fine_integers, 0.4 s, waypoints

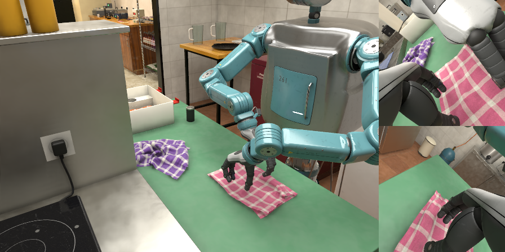R 394 127 49, 0 0 -100, 2 100 0, 48, tips 15 15 124, 21 78 125, 4 78 126. L 500 144 43, 0 0 -100, -12 99 0, 48, tips 15 -15 125, 21 -78 125, 4 -78 125. Base. Camera 999 710 601, -45 -78 -44, -86 51 -3
39441,12702,4854,-342,-31393,12,4829,1515,1501,12427,2136,7842,12503,389,7819,12555,49963,14370,4339,1924,-31323,-72,4836,1521,-1481,12479,2121,-7828,12495,383,-7807,12526,0,0,0

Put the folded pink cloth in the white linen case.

39336,13037,1714,-23,-31383,-3,4816,1508,1513,12428,2140,7847,12500,369,7829,12472,49954,14105,1644,1600,-31363,-72,4875,1536,-1444,12476,2122,-7834,12492,379,-7812,12522,-1,-18,0
